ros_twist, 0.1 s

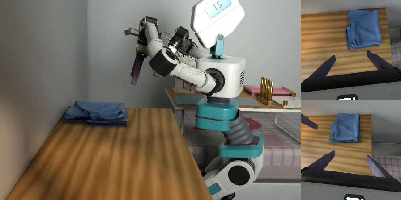R 380 8 1000, 41 33 -85, 37 -91 -17, 128. L 394 280 1017, 27 0 -96, 40 -91 11, 128. Base. Camera -254 1825 1288, 33 -92 -22, -94 -35 4

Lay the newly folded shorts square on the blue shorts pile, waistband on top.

finished: true
